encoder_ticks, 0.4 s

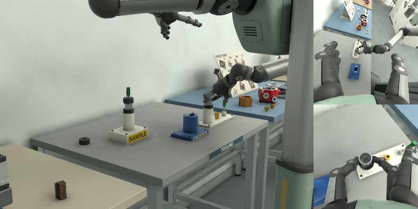R joints 35 40 -84 113 26 -65 148, 545 -96 984, 76 7 -65, 9 -100 -1, 25, tips 0 -22 145, 23 94 136, 0 21 146, -23 94 136. L joints 52 81 -43 135 -38 19 -172, 450 129 1320, 28 -85 -46, -88 -41 22, 126, tips 0 76 145, 23 -74 147, 0 -74 147, -23 -74 147. Torso joints 923. Base. Camera -870 998 1369, 85 -48 -22, -50 -87 0
2445,2506,1088,3333,2342,1307,3732,25,0,-22,145,23,94,136,0,21,146,-23,94,136,2641,2972,1562,3587,1611,2268,88,126,0,76,145,23,-74,147,0,-74,147,-23,-74,147,923,0,0,2048

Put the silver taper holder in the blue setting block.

2444,2514,1105,3357,2330,1290,3729,11,0,-5,138,23,85,142,0,-5,135,-23,85,142,2641,2973,1562,3588,1612,2267,89,126,0,76,145,23,-74,147,0,-74,147,-23,-74,147,923,0,0,2048
